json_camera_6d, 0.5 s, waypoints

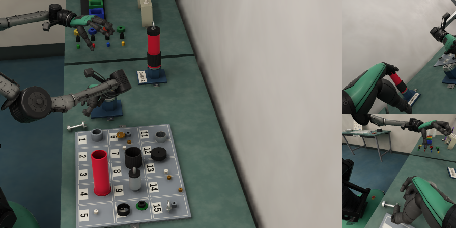R -305 -13 1969, -55 77 32, -24 -51 82, 24, tips 16 20 107, 17 74 108, 7 44 75, -10 40 66, -21 39 60. L -274 -281 2193, 64 76 14, -63 40 67, 96, tips 15 12 123, 21 -106 124, 4 -106 125, -12 -107 122, -28 -104 102. Base. Camera 1184, 0 -82 -58
{"right": {"position": [-0.305, -0.013, 1.969], "rotation": [-0.800, -0.378, -0.466, -0.237, -0.514, 0.824], "gripper": 0.024, "thumb": [0.016, 0.020, 0.107], "index": [0.017, 0.074, 0.108], "middle": [0.007, 0.044, 0.075], "ring": [-0.010, 0.040, 0.066], "little": [-0.021, 0.039, 0.060]}, "left": {"position": [-0.274, -0.281, 2.193], "rotation": [-0.446, 0.514, -0.733, -0.627, 0.405, 0.666], "gripper": 0.096, "thumb": [0.015, 0.012, 0.123], "index": [0.021, -0.106, 0.124], "middle": [0.004, -0.106, 0.125], "ring": [-0.012, -0.107, 0.122], "little": [-0.028, -0.104, 0.102]}, "base": [0.000, 0.000, 0.000]}

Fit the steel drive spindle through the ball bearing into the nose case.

{"right": {"position": [-0.310, 0.042, 1.998], "rotation": [-0.763, -0.360, -0.538, -0.297, -0.543, 0.785], "gripper": 0.024, "thumb": [0.016, 0.019, 0.107], "index": [0.016, 0.075, 0.108], "middle": [0.007, 0.044, 0.075], "ring": [-0.011, 0.040, 0.065], "little": [-0.021, 0.039, 0.060]}, "left": {"position": [-0.274, -0.281, 2.193], "rotation": [-0.447, 0.513, -0.733, -0.627, 0.405, 0.666], "gripper": 0.096, "thumb": [0.015, 0.012, 0.123], "index": [0.021, -0.106, 0.124], "middle": [0.004, -0.106, 0.125], "ring": [-0.012, -0.107, 0.122], "little": [-0.028, -0.104, 0.102]}, "base": [0.000, 0.000, 0.000]}
